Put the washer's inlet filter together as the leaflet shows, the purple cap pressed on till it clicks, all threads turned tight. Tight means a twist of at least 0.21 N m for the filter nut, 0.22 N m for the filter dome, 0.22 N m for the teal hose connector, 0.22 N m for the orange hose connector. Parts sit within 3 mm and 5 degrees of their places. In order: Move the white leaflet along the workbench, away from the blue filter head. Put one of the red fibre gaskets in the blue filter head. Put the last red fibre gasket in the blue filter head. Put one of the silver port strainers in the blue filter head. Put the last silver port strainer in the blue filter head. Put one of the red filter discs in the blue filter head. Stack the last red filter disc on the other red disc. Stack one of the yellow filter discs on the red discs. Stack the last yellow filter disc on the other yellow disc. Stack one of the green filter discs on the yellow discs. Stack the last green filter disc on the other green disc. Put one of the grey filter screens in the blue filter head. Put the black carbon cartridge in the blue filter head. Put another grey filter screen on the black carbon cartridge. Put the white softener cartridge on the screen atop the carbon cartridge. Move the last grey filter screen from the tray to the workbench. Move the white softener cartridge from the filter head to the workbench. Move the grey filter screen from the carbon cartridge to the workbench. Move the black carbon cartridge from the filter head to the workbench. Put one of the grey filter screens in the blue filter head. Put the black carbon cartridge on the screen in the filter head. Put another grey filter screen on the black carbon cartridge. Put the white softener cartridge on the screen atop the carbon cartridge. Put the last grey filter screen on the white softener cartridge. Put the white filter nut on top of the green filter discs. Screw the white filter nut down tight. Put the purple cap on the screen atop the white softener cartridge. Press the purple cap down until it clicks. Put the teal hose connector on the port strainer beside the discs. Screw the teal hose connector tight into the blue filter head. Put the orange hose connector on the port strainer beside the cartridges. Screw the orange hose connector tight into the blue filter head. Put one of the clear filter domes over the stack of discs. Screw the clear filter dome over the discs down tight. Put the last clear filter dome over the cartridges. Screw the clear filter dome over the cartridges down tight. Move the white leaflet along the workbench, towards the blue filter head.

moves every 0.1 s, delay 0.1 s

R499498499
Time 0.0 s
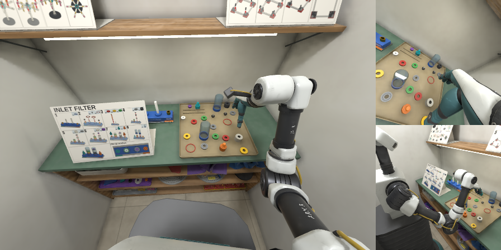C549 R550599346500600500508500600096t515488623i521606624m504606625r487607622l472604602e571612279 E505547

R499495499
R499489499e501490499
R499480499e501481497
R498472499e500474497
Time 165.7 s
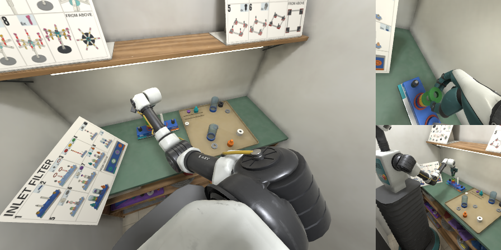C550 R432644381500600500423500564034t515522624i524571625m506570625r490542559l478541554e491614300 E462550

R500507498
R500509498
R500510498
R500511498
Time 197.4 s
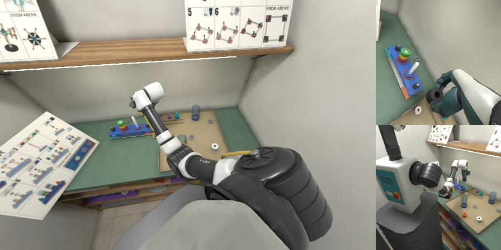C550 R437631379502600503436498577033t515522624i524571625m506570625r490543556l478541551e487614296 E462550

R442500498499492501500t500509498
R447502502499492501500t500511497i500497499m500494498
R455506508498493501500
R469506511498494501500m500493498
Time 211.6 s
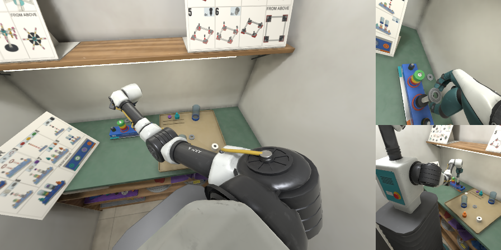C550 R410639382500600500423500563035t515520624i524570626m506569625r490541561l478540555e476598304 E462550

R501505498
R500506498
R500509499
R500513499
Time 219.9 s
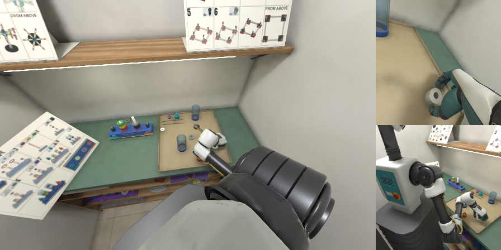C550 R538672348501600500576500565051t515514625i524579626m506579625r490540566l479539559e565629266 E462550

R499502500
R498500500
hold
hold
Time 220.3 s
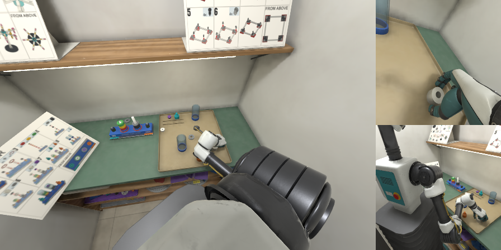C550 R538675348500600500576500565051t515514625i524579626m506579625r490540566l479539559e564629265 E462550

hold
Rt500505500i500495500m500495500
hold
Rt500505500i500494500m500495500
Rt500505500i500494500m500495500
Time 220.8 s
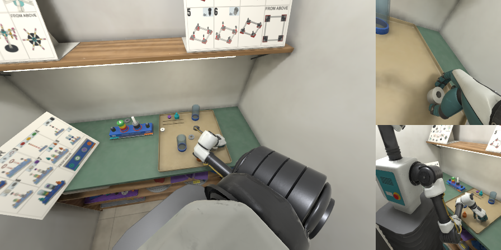C550 R538675348500600500576500565044t515517625i524576626m506575625r490540566l479539559e564629265 E462550

Rt500505500i500494500m500495500
Ri500494500m500495500
Rt500499500i500494500m500501500
Rt500505499i500498499m500498499
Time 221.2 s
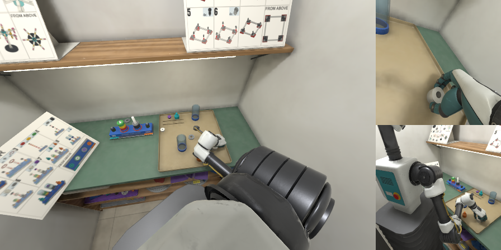C550 R538675348500600500576500565036t515520625i524569626m506571626r490540566l479539559e564629265 E462550

Rt500511498i499497499m500496499r500500498l500500498
Rt501512498m500496499r500500497l501500497
R499494500i499496499m500495499r500500497
R499486500i499495499r500500497l501501497
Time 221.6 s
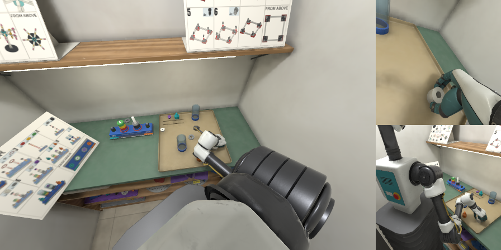C550 R538675348500600500576500565034t515521625i524569626m506571625r490540564l479539558e564629265 E462550

R495479505r500500497
R488475514r500500497l500500498
R479473524r500500497l500500498
R473472532
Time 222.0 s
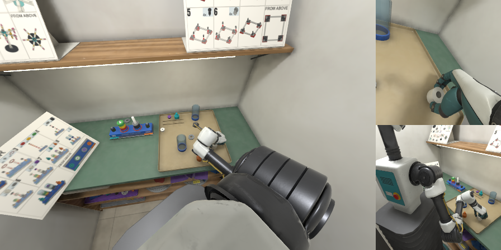C550 R536668351500600500576500565034t515521625i524569626m506571625r490540561l479540555e564629269 E462550

R469472537
R468472539r500501498l500501498
R468474538
R468474538
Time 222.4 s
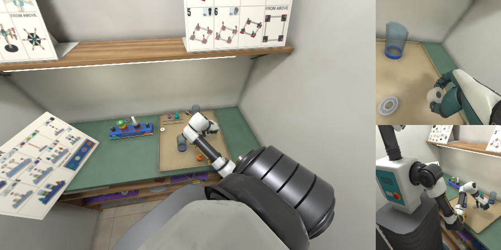C550 R524657366501600500576500565034t515521625i524569626m506571625r490540558l479541552e544631285 E462550

R470476535r499502499
R474479530
R482485521
R491492510
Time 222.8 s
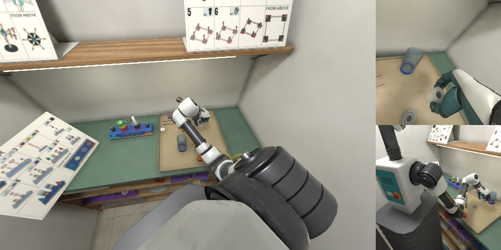C550 R514649378501600500576500565034t515521625i524569626m506571625r490542557l478541551e531629295 E462550

hold
R500498498
hold
hold
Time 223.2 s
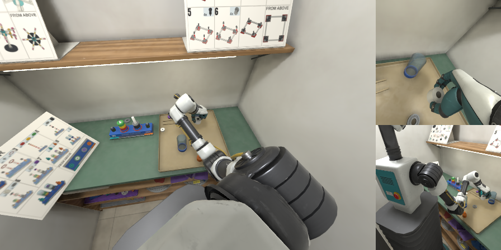C550 R512648380501600500576500565034t515521625i524569626m506571625r490542557l478541551e528628297 E462550

R499498499500501501500
B501502500
B505508500
B510517500
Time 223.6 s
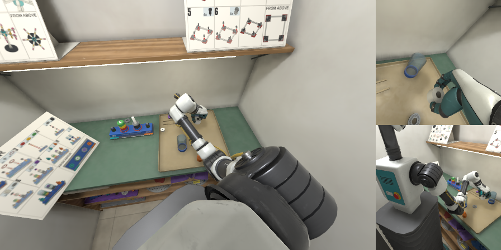C550 R511648380499600500576501565034t515521625i524569626m506571625r490542557l478541551e526627297 E462550

B515527500
B520536500
R496498499500500499500 B525543500
B528548500
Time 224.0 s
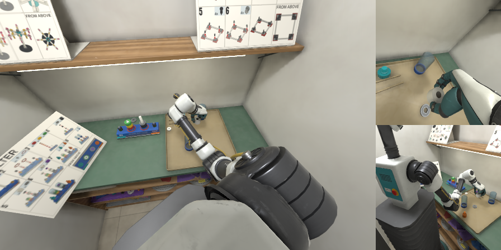C550 R511647380500600500576500565034t515521625i524569626m506571625r490542557l478541551e526628297 E462550

B531554500
B532557501
B533559501
B533558500
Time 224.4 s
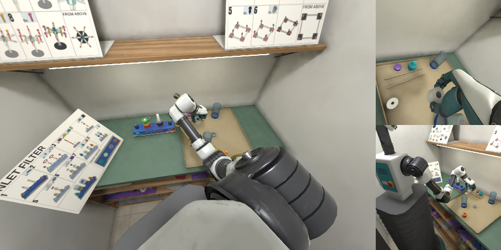C550 R511647380500600500576500565034t515521625i524569626m506571625r490542557l478541551e531627298 E462550

B533557500
B532555500
B529550500
B525544500
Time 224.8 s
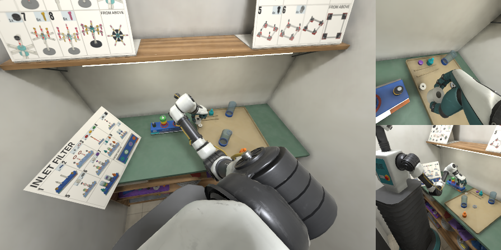C550 R512647381500600500576500565034t515521625i524569626m506571625r490542557l478541551e529627298 E462550

B522538500
B517530500
B512521500
B507512501
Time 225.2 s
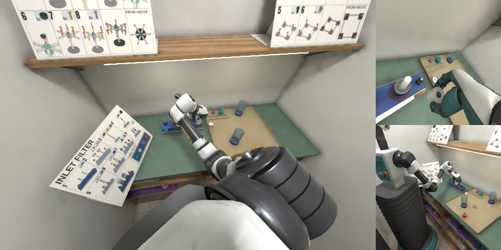C550 R513647381500600500576500565034t515521625i524569626m506571625r490542557l478541551e530627298 E462550

hold
hold
hold
hold
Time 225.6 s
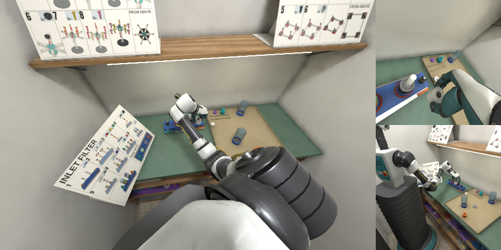C550 R512648380500600500576500565034t515521625i524569626m506571625r490542557l478541551e528627297 E462550

hold
R494483503
R490468510
R481462522
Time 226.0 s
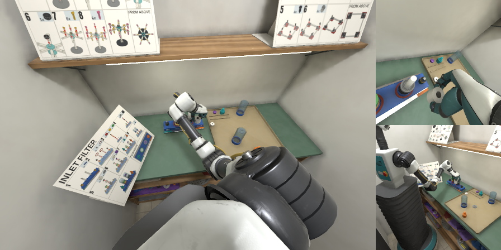C550 R510642382500600500576500565034t515521625i524569626m506571625r490542557l478541551e525626301 E462550

R473469530
R471483532
R474496527500499500500
R484502515i500495499m499494498r500501499l500501499
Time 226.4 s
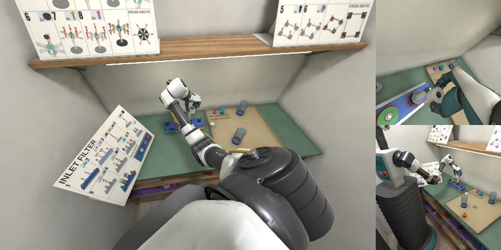C550 R501635393500600499576500565034t515521625i524569626m506571625r490542557l478541551e515619308 E462550

R493500505t501511498i500494499
Rt501512498
R501497499501500500500m500494498
hold
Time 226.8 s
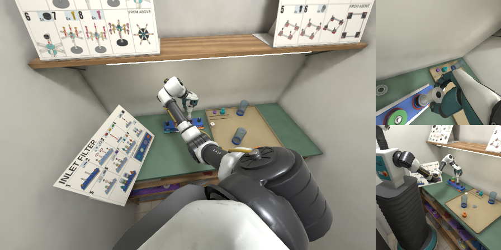C550 R498635396500600500576500565034t515521625i524569626m506571625r490543556l478542551e510616311 E462550

hold
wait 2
R500498498
R501498497
hold
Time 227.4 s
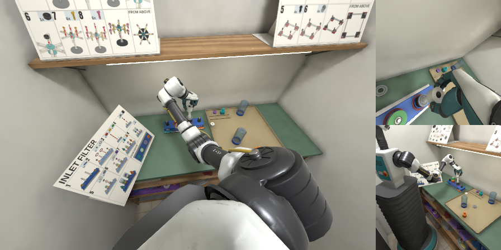C550 R499635395500600500576500565034t515521625i524569626m506571625r490543556l478542551e511616310 E462550

R501498497
hold
hold
hold
R499500499
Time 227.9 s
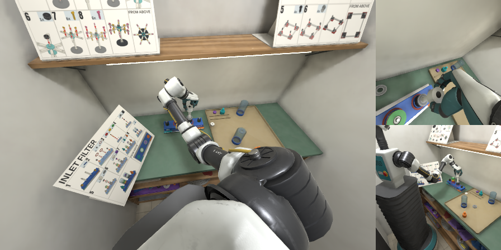C550 R499635395500600500576500565034t515521625i524569626m506571625r490543556l478542551e511616310 E462550

R499502500
R499505500
R499506499
R499509498
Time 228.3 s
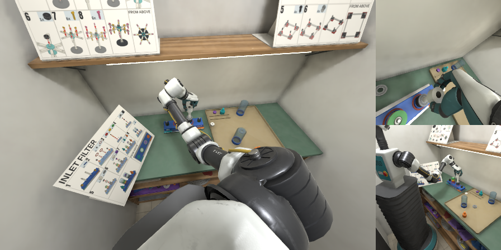C550 R499638396500600500576500565034t515521625i524569626m506571625r490543556l478542551e511616310 E462550

R500511498
R500515498
R500518498i498493498
R499517498
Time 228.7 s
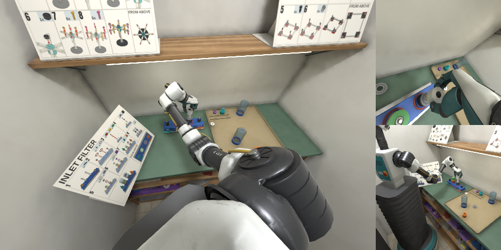C550 R499644395500600500576500565033t515521625i524569626m506571625r490543556l478542551e511618308 E462550

R499515498t501513497
R499512498
R500509498
R500504498
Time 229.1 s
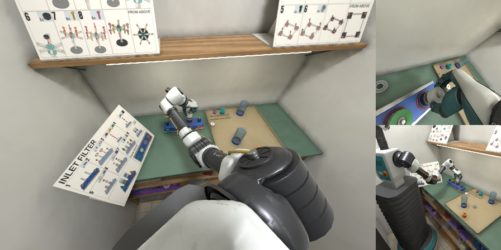C550 R499649395500600500576500565033t515522624i524569625m506571625r490543556l478542551e512619307 E462550

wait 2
Rt500509499i499494499m500495499
Rt500503500i500498500m500498500
Rt500499500i500501500m500501500
Rt500497500i500503500m500503500
Rt500495500i500505500m500505500
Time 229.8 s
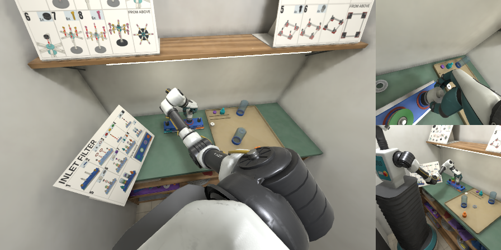C550 R499650395500600500576500565036t515520625i524571626m506572625r490543556l478542551e512619307 E462550

Rt500493500i500509500m500508500r500498504l500498504
Rt500496500i500507500m500505500r500499504l500499503
Ri500503500r500498507l501498506
Rr500500504l501500503
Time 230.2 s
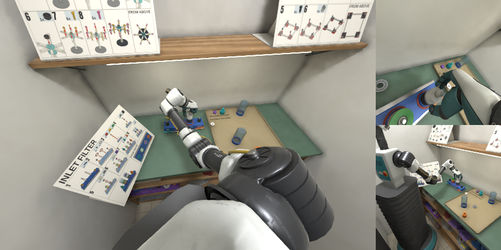C550 R499650395500600500576500565050t515514625i524579626m506579625r490542559l478541554e512619307 E462550

Rm501500500r500500503l500500503
R500496499r500500502l500500502
R499482499r500500502
R502468499501501500500
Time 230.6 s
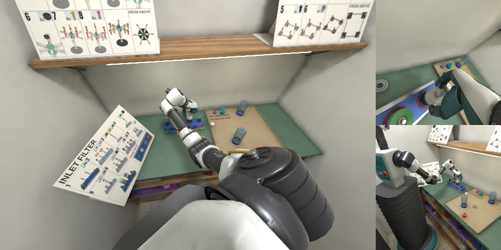C550 R499650395500600500576500565050t515514625i524579626m507579625r490541564l478540558e512619307 E462550

R513464503501508500500r500499501l501500501
R527472506500515500500r500499501
R542482510500518500500
R552491510500517500500r500500501l500499501
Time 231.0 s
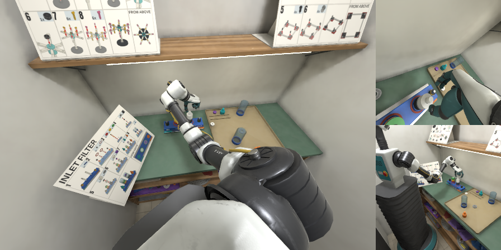C550 R505638398500600500583500555050t515514625i524579626m507579625r490540565l479540559e516615314 E462550

R557497509500516500500
R557499506500515500500
R558502503500514500500
R557504500500513499500
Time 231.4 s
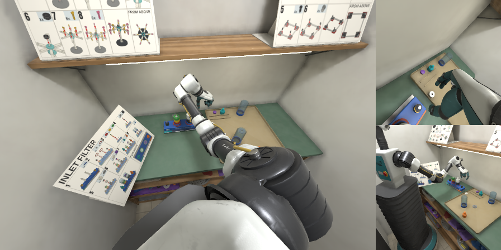C550 R527638401500600500593500536050t515514625i524579626m507579625r490540566l479539560e529612318 E462550

R557506496500513499500
R557507492500513500500
R557509488500514500500
R556510485500514500500
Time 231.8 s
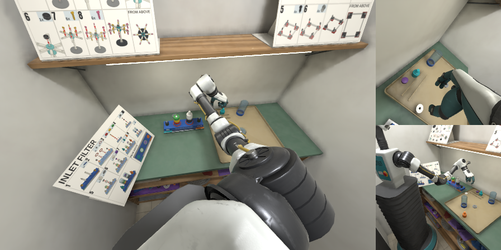C550 R547641401500600500598500521050t515514625i524579626m507579625r490540566l479539560e542610318 E462550

R554513481500513500500
R552514479500513500500
R549517476500513499500
R547519474500514499500
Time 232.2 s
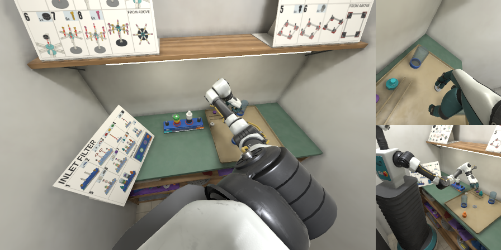C550 R571647394500600500600500500050t515514625i524579626m507579625r490540566l479539560e564606313 E462550

R544524473500515500500
R540527475500515500500
R531531480500515500500
R519529486500513500500
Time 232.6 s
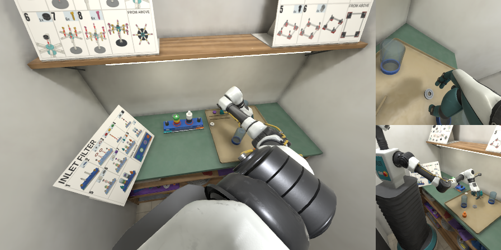C550 R587658385500600500598500481050t515514625i524579626m507579625r490540566l479539560e575603308 E462550

R508520492500508500500
hold
hold
hold
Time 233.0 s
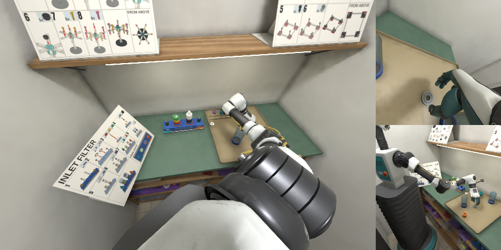C550 R591665382500600500596500471050t515514625i524579626m507579625r490540566l479539560e573605308 E462550

hold
R500510499
R500521499
R499526499
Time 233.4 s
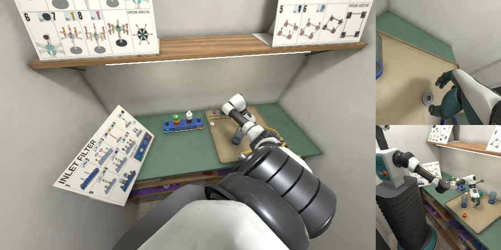C550 R591669382500600500596500471050t515514625i524579626m507579625r490540566l479539560e570607309 E462550

R498522499
R498517499
R499513498500500500500
R500507499
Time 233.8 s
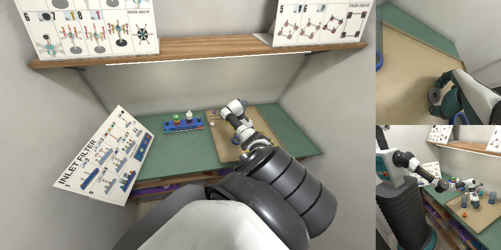C550 R591676382500600500596500471050t515514625i524579626m507579625r490540566l479539560e565610309 E462550

hold
hold
hold
Rt500505500i500494500m500495500
hold
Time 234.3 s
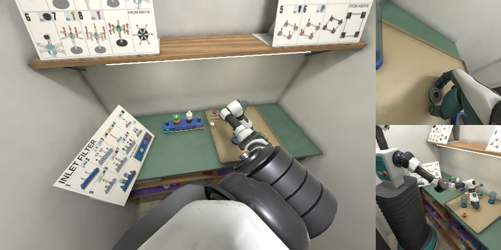C550 R592678383500600500596500471050t515514625i524579626m507579625r490540566l479539560e563610310 E462550

Rm500495500
Rt500505500i500494500m500495500
Rm500495500
Rt500505500
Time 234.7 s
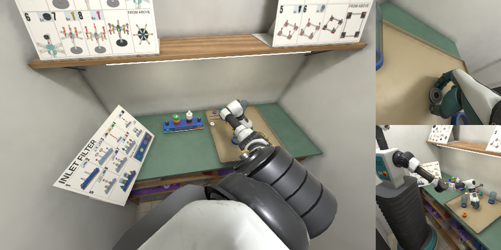C550 R592678383500600500596500471039t515518625i524573626m507572625r490540566l479539560e563610310 E462550

Rt500502500m500499500
Rt501506499i500496499m500498499r500500499l500500499
R499498498r500500497l501500498
R499493498t501506499i500496499m500497499l501500497
R499485498500499500500r500500497
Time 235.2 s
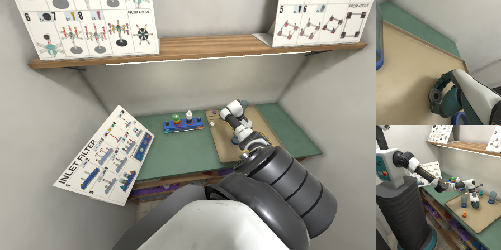C550 R592677383500600500596500471035t515520625i524569625m507570625r490540564l479539558e564610310 E462550

R498477500500496500500
R492471503500492500500t500505499r500501498l500501498
R483466509500488500500
R472465515500485500500
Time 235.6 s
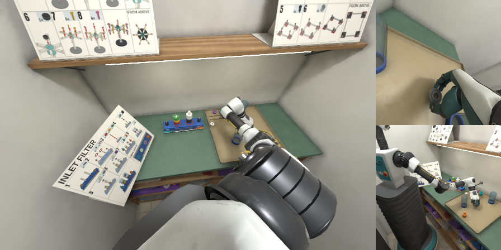C550 R590671383500600500597500476034t515520625i524569625m507570625r490540562l479539556e569608308 E462550

R463466521500483500500
R457469524500483500500
R453472524500484500500
R452476522500485500500
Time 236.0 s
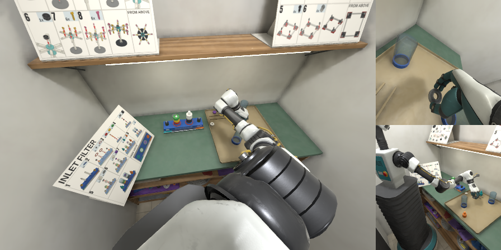C550 R575657392500600500600500501034t515520624i524569625m507570625r490541561l479540555e563609311 E462550

R450478520500485500500
R448479517500485500500
R447480514500485500500
R445482510500485500500
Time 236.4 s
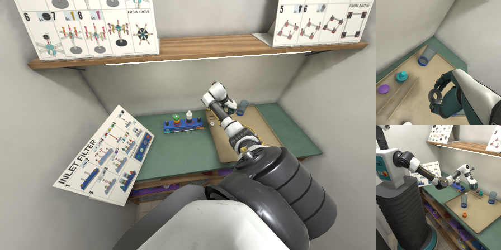C550 R558649398500600500598500518034t515520624i524569625m507570625r490541561l479540555e552611315 E462550

R445483507501485500500
R444484503501484500500
R443485500501484500500
R443486496500484500500
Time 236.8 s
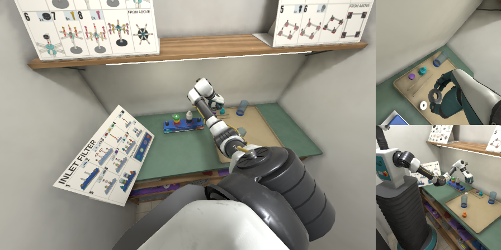C550 R537643402500600500592500538034t515520624i524569625m507570625r490541561l479540555e537613316 E462550

R443488493500484500500
R445489490500483501500
R446491488500482501500
R453494487500481500500
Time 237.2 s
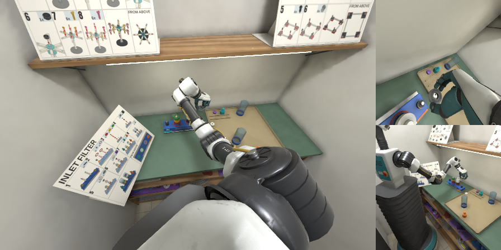C550 R515639400500600500582500558034t515520624i524569625m507570625r490541561l479540555e523616313 E462550

R463499489500481500500
R477501492500485500500
R489500496500491501500
R497499498
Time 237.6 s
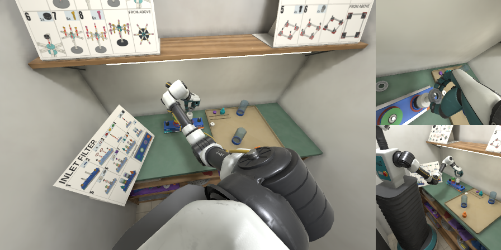C550 R500638396501600500565500576034t515520624i524569625m507570625r490541561l479540555e515619309 E462550

hold
hold
hold
R499500498
R498503499
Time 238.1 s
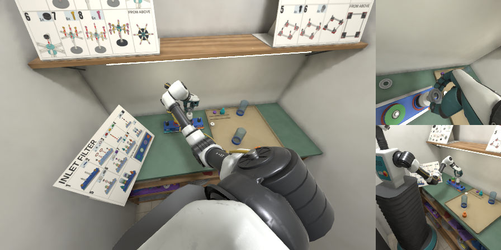C550 R499639396500600500563500578034t515520624i524569625m507570625r490541561l479540555e515619308 E462550

R499506499
R500507499
R500508498
R499510498
